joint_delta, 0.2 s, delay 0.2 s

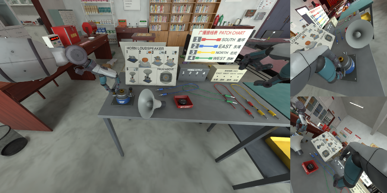R joints 151 91 -102 123 98 -39 -7, 662 -357 1076, 41 19 -89, 69 57 44, 38, tips 22 18 144, 22 98 145, 9 54 93. L joints 140 68 -109 108 107 -48 -22, 712 286 897, 1 0 -100, -56 83 0, 14, tips 20 -41 153, 29 -77 155, 5 -74 154. Torso joints 314. Base. Camera 254 12 1271, 74 11 -66, 14 -99 0

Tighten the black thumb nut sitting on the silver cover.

R497501497501498504499501t500501500i500500500m500500500 L420435580370705302053486t504470488i500524491m501509497 T504 B500500500
